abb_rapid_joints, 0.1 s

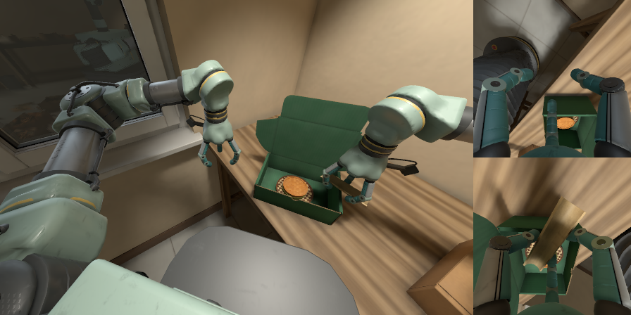R joints 108 43 -100 115 -111 105 71, 442 -192 113, 0 -1 -100, -83 55 0, 46, tips 0 -30 146, 27 15 146, -27 15 146. L joints 96 41 -83 112 -124 122 54, 450 183 125, 0 0 -100, 92 40 0, 69, tips 0 42 147, 37 -21 146, -37 -21 147. Torso joints 256. Base. Camera 104 23 495, 68 20 -70, 29 -96 0
T_ROB_R: MoveAbsJ [107.6,42.7,-100.4,114.8,-110.9,104.6,71.1], vmax, fine, tool0;
T_ROB_R: g_MoveTo 45.8;
T_ROB_R: Set_thumb [0.0,-30.5,146.2];
T_ROB_R: Set_index [26.8,15.5,145.7];
T_ROB_R: Set_middle [-27.3,15.4,145.7];
T_ROB_L: MoveAbsJ [96.3,41.2,-82.8,112.4,-123.8,122.2,53.7], vmax, fine, tool0;
T_ROB_L: g_MoveTo 68.5;
T_ROB_L: Set_thumb [0.0,42.1,146.6];
T_ROB_L: Set_index [36.5,-21.4,146.2];
T_ROB_L: Set_middle [-36.7,-21.2,146.5];
Set_torso [256.2];
Set_base [0.0,0.0,0.0];

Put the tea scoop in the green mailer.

T_ROB_R: MoveAbsJ [106.1,31.6,-99.4,108.8,-109.2,102.3,60.0], vmax, fine, tool0;
T_ROB_R: g_MoveTo 45.4;
T_ROB_R: Set_thumb [0.0,-30.1,145.7];
T_ROB_R: Set_index [26.5,14.9,145.6];
T_ROB_R: Set_middle [-27.0,14.9,145.5];
T_ROB_L: MoveAbsJ [96.3,41.3,-82.7,112.5,-123.7,122.1,53.7], vmax, fine, tool0;
T_ROB_L: g_MoveTo 68.3;
T_ROB_L: Set_index [36.6,-21.6,146.6];
T_ROB_L: Set_middle [-36.9,-21.4,146.6];
